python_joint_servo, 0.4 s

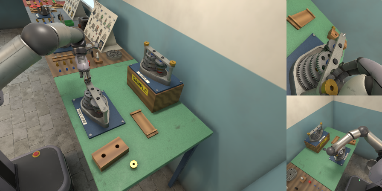R joints 123 3 55 83 120 102 -16, 461 -16 138, 0 0 -100, -21 -98 0, 22, tips 12 22 104, 20 56 105, 5 57 105, -8 36 47. Torso joints 662. Base. Camera 301 -685 636, 46 59 -67, 84 -54 10
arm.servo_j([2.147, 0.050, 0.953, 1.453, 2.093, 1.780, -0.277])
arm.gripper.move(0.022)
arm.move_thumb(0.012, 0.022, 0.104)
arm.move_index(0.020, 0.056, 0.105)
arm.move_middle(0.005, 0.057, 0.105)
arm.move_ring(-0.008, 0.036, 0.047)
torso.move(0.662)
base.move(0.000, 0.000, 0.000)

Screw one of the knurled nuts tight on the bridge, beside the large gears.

arm.servo_j([2.040, 0.065, 0.894, 1.147, 2.538, 1.858, 0.396])
arm.gripper.move(0.007)
arm.move_thumb(0.015, 0.051, 0.093)
arm.move_index(0.018, 0.042, 0.101)
arm.move_middle(0.005, 0.042, 0.099)
arm.move_ring(-0.008, 0.035, 0.047)
